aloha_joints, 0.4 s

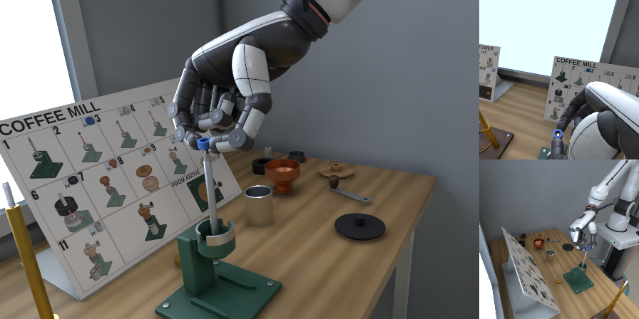R joints -15 1 128 -106 -19 147, 565 261 1010, -2 51 -86, 100 5 0, 4, tips 24 47 155, 26 81 157, 9 62 94, -14 59 84, -31 58 76. Torso joints 507. Base. Camera 230 577 1168, 62 -70 -35, -77 -64 -8
[-0.268, 0.021, 2.227, -1.854, -0.337, 2.558, 0.03, 0.024, 0.047, 0.155, 0.026, 0.081, 0.157, 0.009, 0.062, 0.094, -0.014, 0.059, 0.084, -0.031, 0.058, 0.076, 0.507, 0.000, 0.000, 0.000]

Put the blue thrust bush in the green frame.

[-0.266, 0.030, 2.232, -1.809, -0.333, 2.508, 0.00, 0.024, 0.050, 0.154, 0.026, 0.079, 0.156, 0.009, 0.063, 0.095, -0.014, 0.059, 0.085, -0.030, 0.057, 0.077, 0.507, 0.000, 0.000, 0.000]
